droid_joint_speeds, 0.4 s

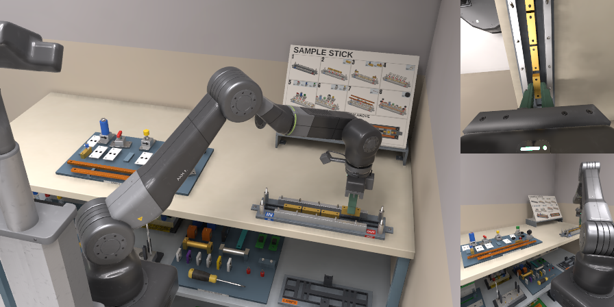R joints 51 56 52 0 72 -140, 427 -551 61, 0 0 -100, 100 -1 0, 13. Torso joints 466. Base. Camera -699 -518 933, 81 23 -54, 26 -96 -1

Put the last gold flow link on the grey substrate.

[0.00, 0.01, 0.00, 0.00, -0.02, 0.00, 1.00, 0.000, 0.000, 0.000, 0.000]
